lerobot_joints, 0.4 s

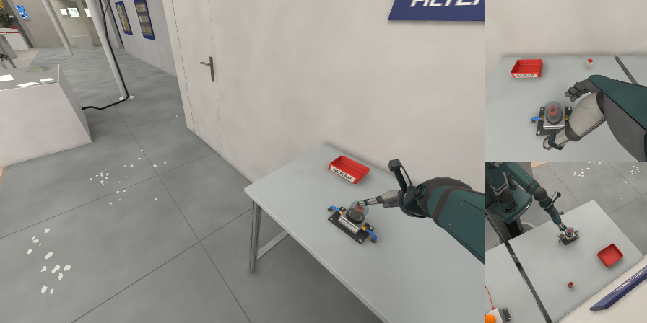R joints -2 -7 122 26 63, 536 54 186, 27 54 -79, 69 -69 -24, 88, tips 15 -5 124, 21 98 125, 4 98 125. Torso joints 511. Base. Camera 16 215 626, 69 39 -61, 49 -87 0
{"j1.pos": -2.0, "j2.pos": -7.1, "j3.pos": 121.9, "j4.pos": 26.2, "j5.pos": 62.6, "grip.pos": 92, "thumb_x.pos": 15.1, "thumb_y.pos": -4.7, "thumb_z.pos": 124.3, "index_x.pos": 21.1, "index_y.pos": 98.3, "index_z.pos": 125.5, "middle_x.pos": 4.1, "middle_y.pos": 98.3, "middle_z.pos": 125.3, "t1.pos": 510.5, "forward.pos": 0.0, "left.pos": 0.0, "turn_left.pos": 0.0}

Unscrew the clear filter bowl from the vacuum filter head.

{"j1.pos": -2.1, "j2.pos": -6.5, "j3.pos": 121.3, "j4.pos": 23.3, "j5.pos": 67.2, "grip.pos": 92, "thumb_x.pos": 15.2, "thumb_y.pos": -5.2, "thumb_z.pos": 124.2, "index_x.pos": 21.1, "index_y.pos": 98.1, "index_z.pos": 125.2, "middle_x.pos": 4.1, "middle_y.pos": 98.1, "middle_z.pos": 125.3, "t1.pos": 510.5, "forward.pos": 0.1, "left.pos": 0.0, "turn_left.pos": 0.0}
